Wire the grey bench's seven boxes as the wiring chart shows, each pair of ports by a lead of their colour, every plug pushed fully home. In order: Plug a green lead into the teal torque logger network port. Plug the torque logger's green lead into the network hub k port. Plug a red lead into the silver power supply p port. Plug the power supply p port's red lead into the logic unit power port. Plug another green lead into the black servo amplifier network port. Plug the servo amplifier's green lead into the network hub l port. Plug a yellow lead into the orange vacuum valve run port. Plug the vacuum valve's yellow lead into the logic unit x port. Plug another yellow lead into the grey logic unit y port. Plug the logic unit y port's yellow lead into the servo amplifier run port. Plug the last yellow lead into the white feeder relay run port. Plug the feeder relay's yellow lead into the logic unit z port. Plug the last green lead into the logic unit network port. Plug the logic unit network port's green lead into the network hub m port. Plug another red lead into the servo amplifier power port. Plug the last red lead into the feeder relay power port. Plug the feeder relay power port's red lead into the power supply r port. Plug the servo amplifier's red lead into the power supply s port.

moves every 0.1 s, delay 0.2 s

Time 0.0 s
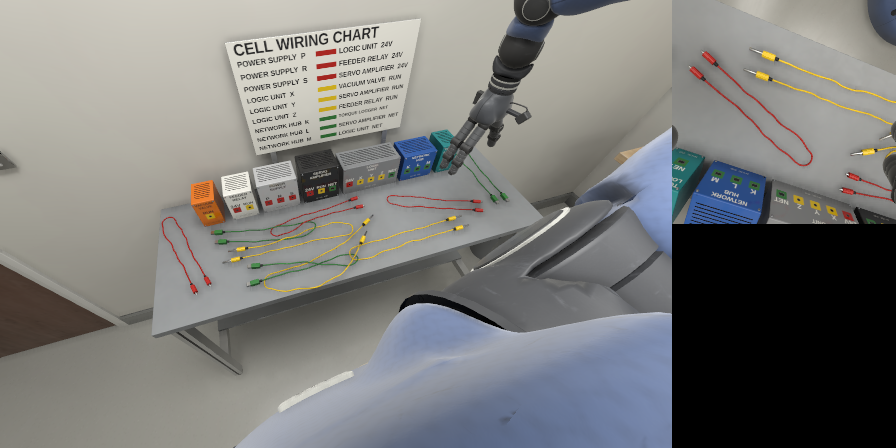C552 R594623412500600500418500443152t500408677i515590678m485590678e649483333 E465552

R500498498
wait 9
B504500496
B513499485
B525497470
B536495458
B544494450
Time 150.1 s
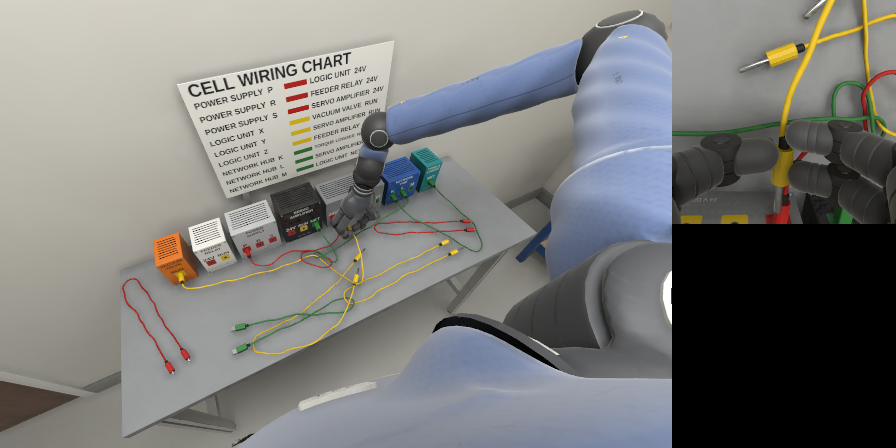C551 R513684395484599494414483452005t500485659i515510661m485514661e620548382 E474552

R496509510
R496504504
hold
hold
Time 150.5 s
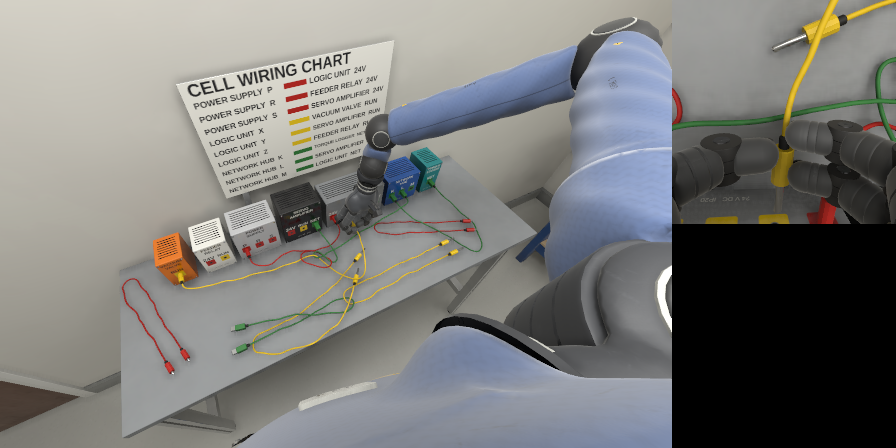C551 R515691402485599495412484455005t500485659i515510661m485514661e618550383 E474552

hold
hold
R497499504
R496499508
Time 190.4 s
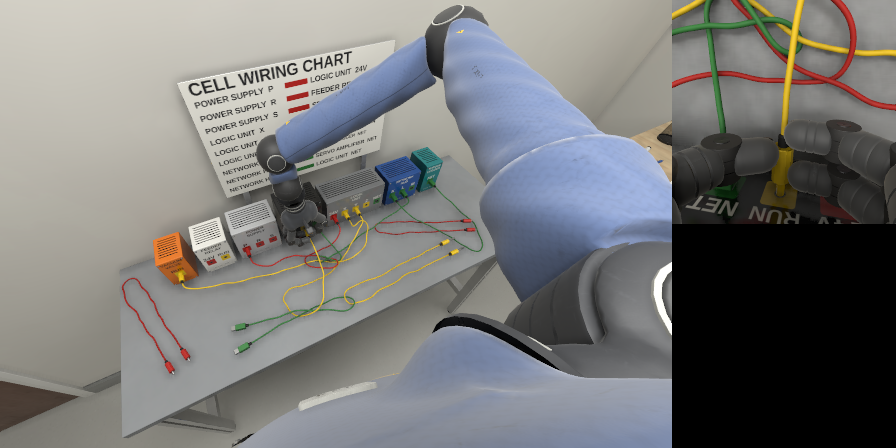C551 R477691393512599511411516458004t500485660i515509661m485514661e556550402 E474552

R495498509i500482489
R494498510501500500500
R494498509
R496498506
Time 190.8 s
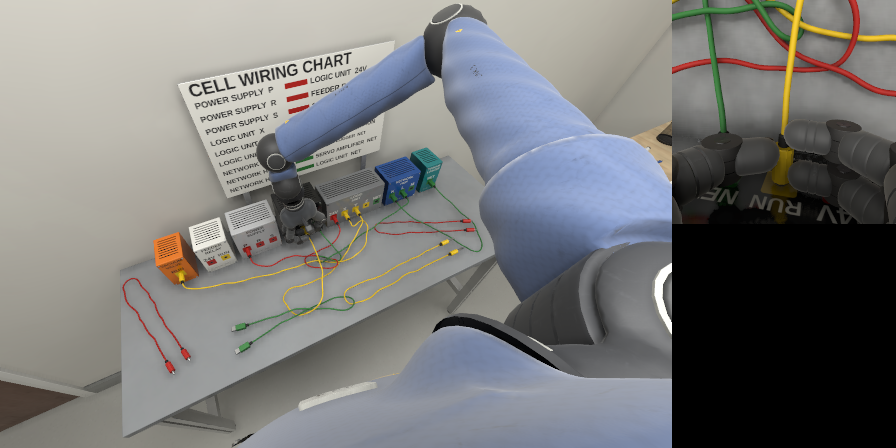C551 R475691396511599512411515458004t500485660i515509661m485514661e555550402 E474552

hold
hold
R498498502
R500498499
R500498498t500515489i500489491m500487492
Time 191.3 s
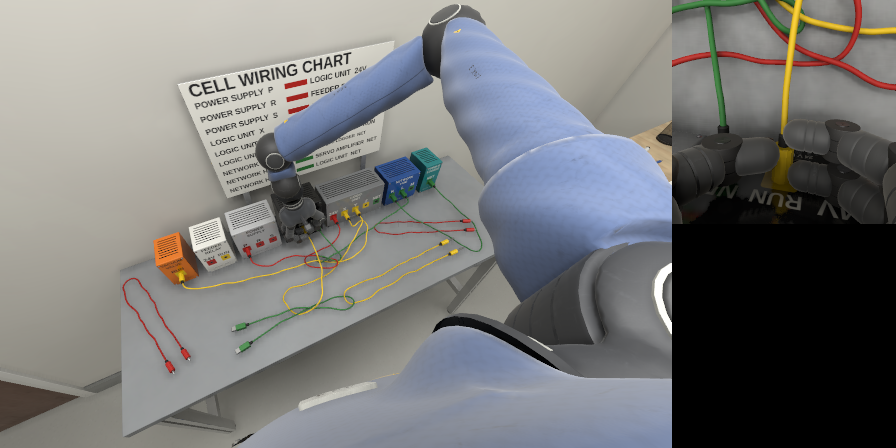C551 R475691397511599512411516458004t500485660i515509662m485514661e555550402 E474552

Rt500504496i500500496m500496497
Rt500496499i500508498m500503499
Rt500495499i500509499m500504499
Rt500495499i500509500m500505499
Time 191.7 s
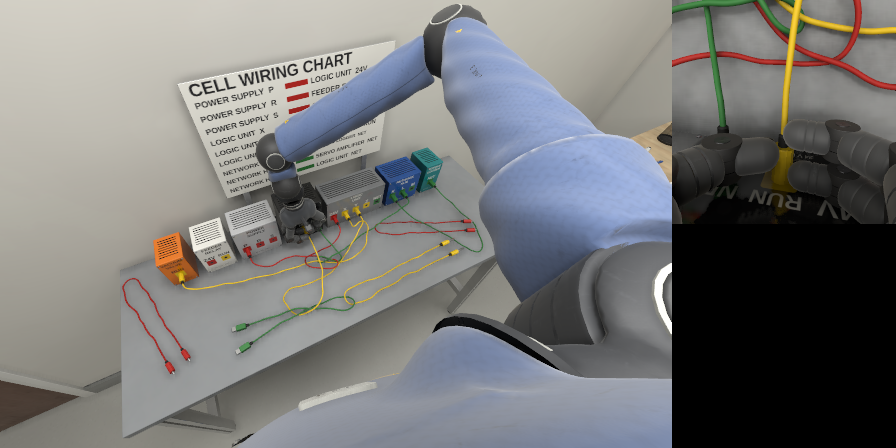C551 R475691396511599513411516458004t500485660i515509661m485514661e555550401 E474552

Rt500498500i500504501
Rm500503500
R500498499
R500495498i500499500m500501501
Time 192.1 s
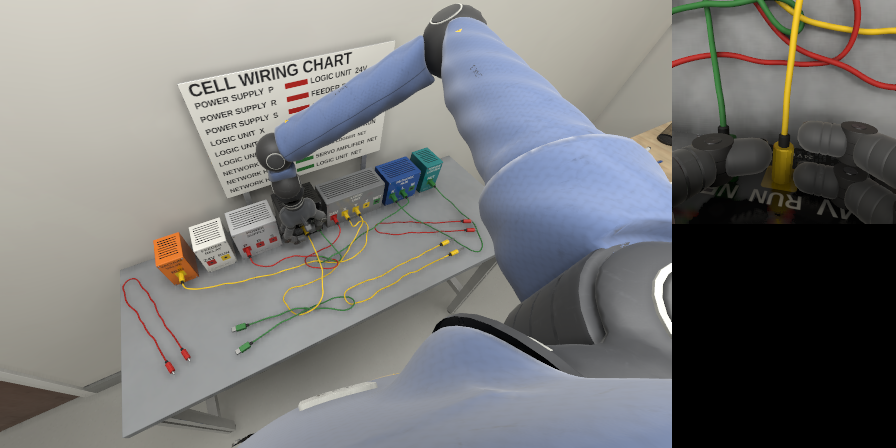C551 R475691396511599513411516458016t500480658i515519660m485518659e555550402 E474552

R501491497
R507486496500501500500m500499501
R515482496500503500500
R530482497499506501500m500498500
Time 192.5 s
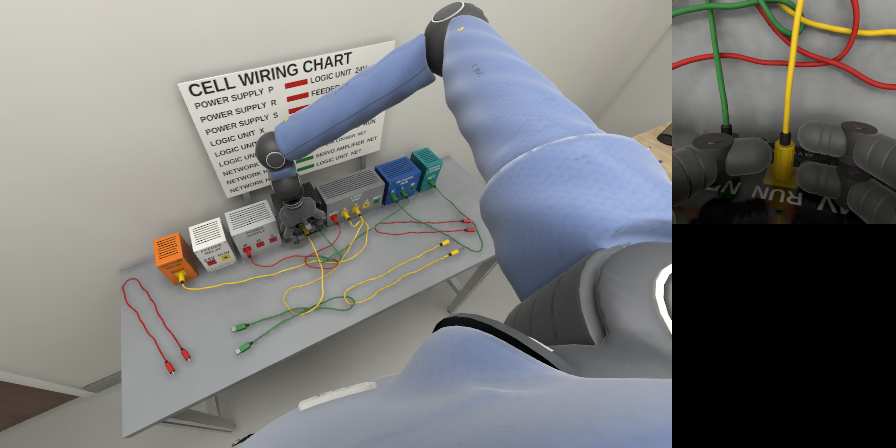C551 R475689396511599513411516458016t500480659i515518660m485520660e556549401 E474552

R543483498499510501500t500497500i500504500m500502500
R549485498499513502500e554490491
R550488498498514501500i500503500
R550491499498517501500
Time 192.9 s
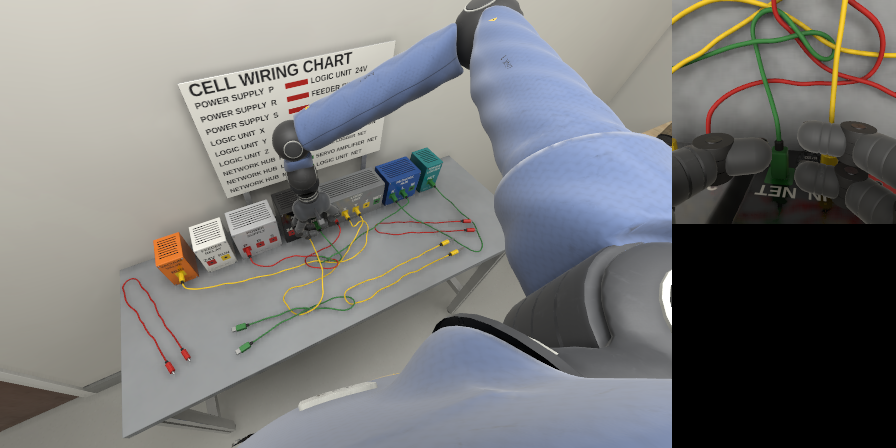C551 R489682395511599511407514467017t500480659i515519660m485519661e572545400 E474552

R550495499499520501500
R550498499499521501500e557501480
R551499499499522501500e556503477
R551498498499522501500e555504474
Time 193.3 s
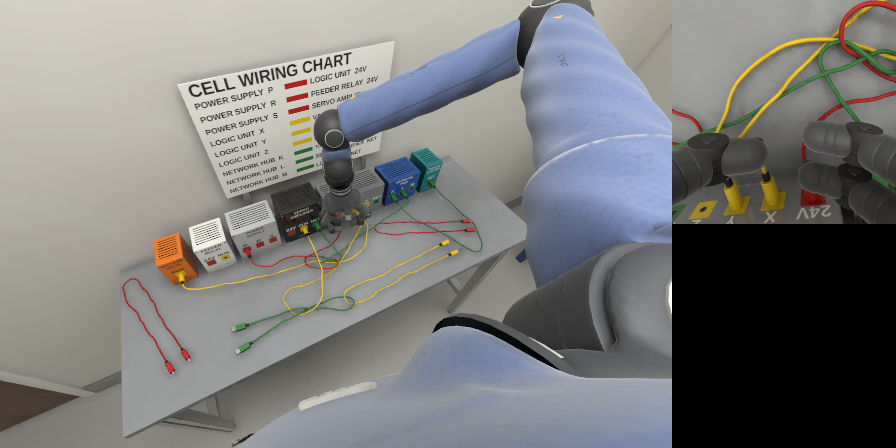C551 R511679395510599507401511492022t500477659i515521660m485521661e597543393 E474552

R551498498499523502500e556503470
R551498499500523502500
R550499499500522501500
R550499499500522501500
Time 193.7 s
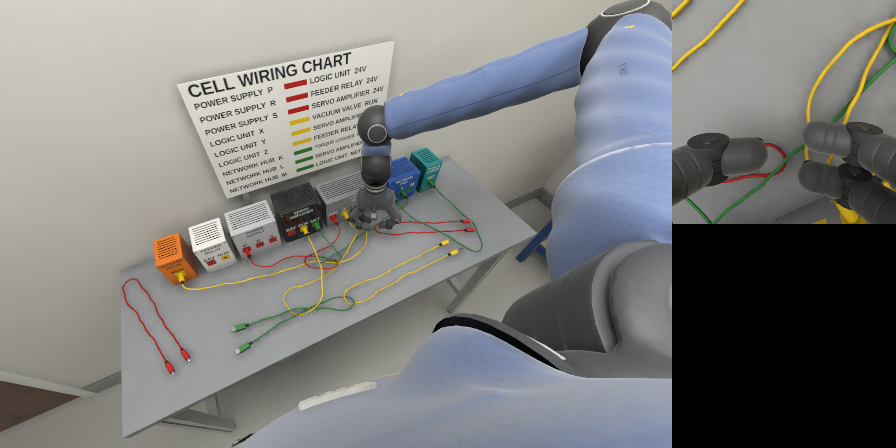C551 R534679394508600502404508526022t500477659i515521660m485521661e621544381 E474552

R550498499500523502500
R551498498501523502500
R551499498501521501500
R549501498501519501500
